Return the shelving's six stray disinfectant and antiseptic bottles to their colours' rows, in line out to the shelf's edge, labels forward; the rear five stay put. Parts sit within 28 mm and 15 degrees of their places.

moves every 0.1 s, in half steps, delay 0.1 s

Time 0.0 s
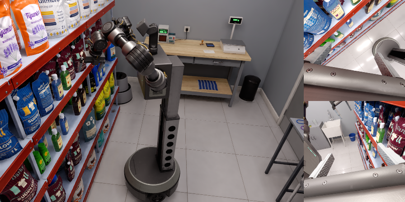C534 R429640653479529407402491519110e449666763 L415647538461590519581523554110e490603487

hold
B497500503
B491500511
B482500523
L509498498 B472499535
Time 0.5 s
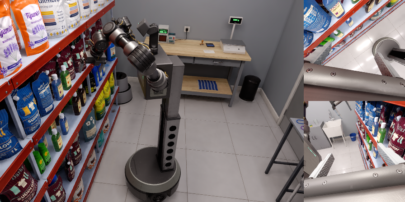C534 R429641651481529406402491517110e449666762 L418648536461590519580523556110e493603487

R511496497 L513496498 B463498546
B456498554
B449497560
L504498501 B444497567
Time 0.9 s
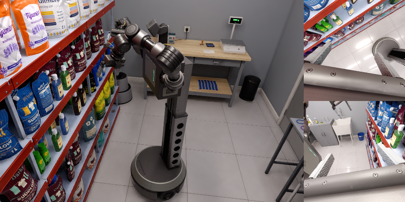C534 R443640642495529404400491503110e444666755 L448647527459590513571523567110e525603488

B439496573
B438496576
B435495579
R502500501 B435495578
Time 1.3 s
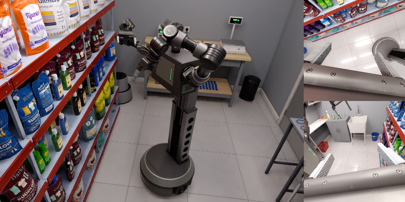C534 R467640632519529406403491477110e440666740 L502647521457590502551523583110e591603506

B437495575
B440496572
B444496567
B449497561
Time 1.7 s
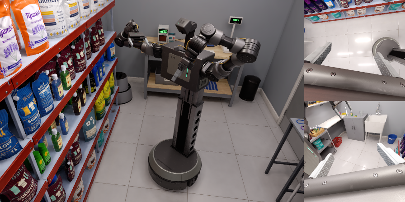C534 R488640628537529412409491459110e439666730 L544647527457590494534523591110e628603525

B455497553
R496500499 B463498543
L494502498 B472498533
R494502498 B481499522
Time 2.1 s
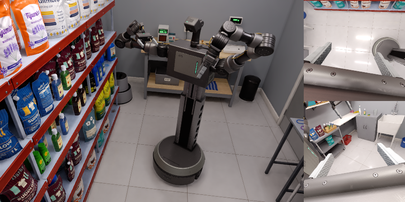C534 R506640629551529419417490444110e441666720 L577647539458590486519523595110e665603554

B490499511
R490502497 L491502495 B500499505
B510499508
R495502494 B520500516
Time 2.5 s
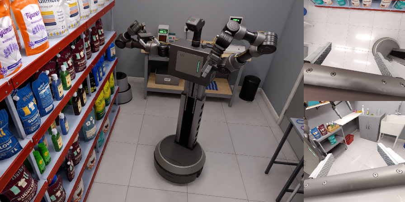C534 R506640630552529420418491443110e441666720 L579647540459590485517523596110e668603557

B528500526
L501504490 B537501533
R501500490 B545501537
B552502541
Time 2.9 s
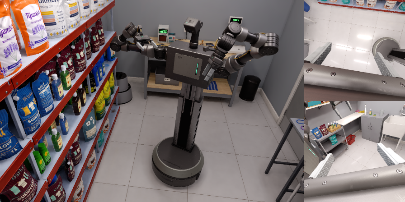C534 R502640608559529424423491437110e429666694 L582647525460590482510523597110e668603549

L499502496 B558502545
B563503548
B566503550
B568504552
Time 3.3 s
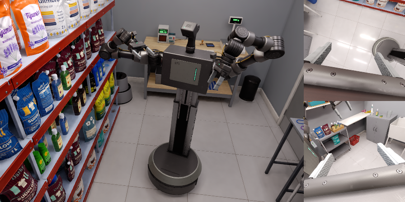C534 R497640573568529433432491427110e415666647 L588647501463590477496523597110e671603537

B570504552
B570504551
B568504549
B565504546
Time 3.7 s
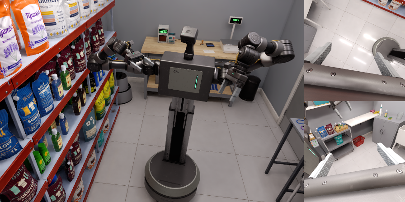C534 R499640537577529443443491418110e407666607 L599647478466590473483523596110e675603527

B561503542
B554503537
B548502533
B542502528
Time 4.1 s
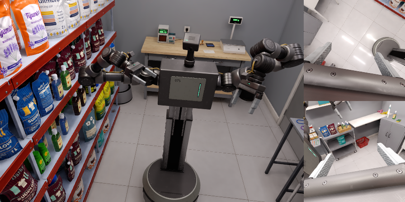C534 R505640502584529454454491412110e405666559 L611648457470590469471523593110e681603516

B533502521
L499498504 B524501516
L498498506 B514501508
hold
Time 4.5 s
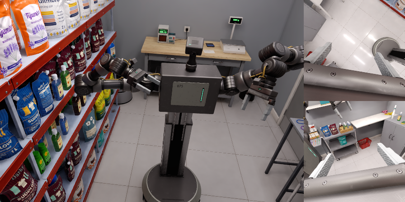C534 R509641485586529459460491409110e406666530 L618648446472590467465522591110e684603508

B501501497
R498498512 B502501491
B505501484
B507501476
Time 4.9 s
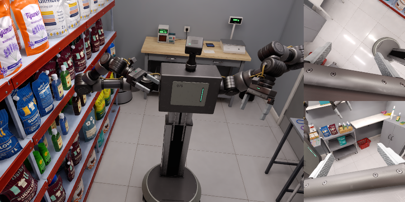C534 R507640488585529457457490410110e405666533 L615647446471590467467523592110e683603504

L497504489 B509501468
B511501461
B513501455
R496498505 B514500448
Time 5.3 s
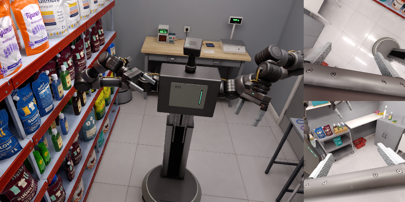C534 R500640488581529449450491414110e403666542 L604648437469590470476523594110e678603493

B515500442
L498500499 B517500436
B519500431
B520499425
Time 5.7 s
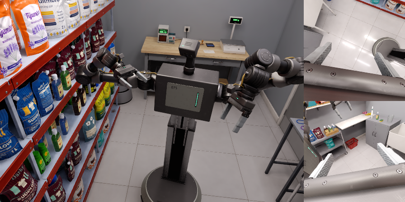C534 R487640493572529437436491423110e401666561 L581647426464590475491523597110e664603470

B521499420
L498498501 B522499416
R497500503 B523499415
R499500504e503498511 B524498411
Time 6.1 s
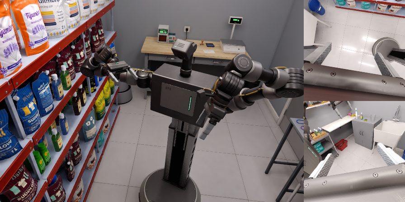C534 R472640503556529423421491439110e402666587 L549647416460590484513523597110e640603442

Re504496514 B525498408
B525498408
B525498408
L499500502 B525497407
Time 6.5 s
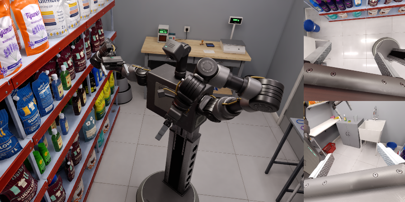C534 R456640520532529410407491464110e416665626 L505647415457590496540523589110e595603411

B524497409
B524497411
B524497415
B523497418
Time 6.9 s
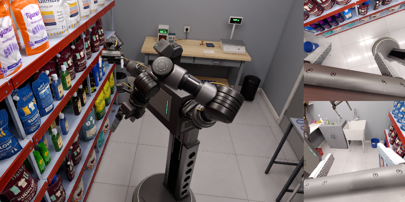C534 R447640537511529405401491486110e430665646 L471647424457590506559523578110e563603401

B522498421
B522498425
B521498429
R500500500 L502500501 B519498433
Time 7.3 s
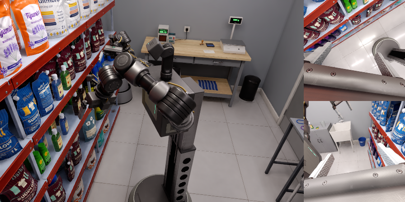C534 R442640555488529405401491509110e451665666 L440647440460590516575523562110e523603396

B517498439
Re492502493 B516498446
B515498451
B513498456
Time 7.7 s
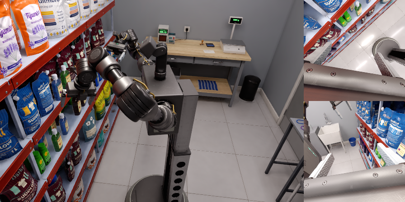C534 R441640570471529409404491527110e470666677 L418647457463590523585523547110e491602399

L501500496 B511499463
R501500498 B509499469
B507499476
B505499481
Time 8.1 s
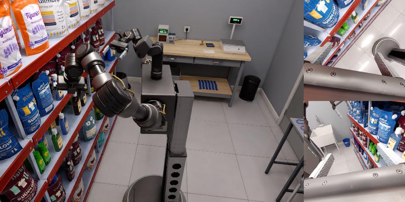C534 R442640580461529413408491538110e485666683 L406647470466590527590523537110e468602405

B503499488
R501498496 L503500497
hold
hold
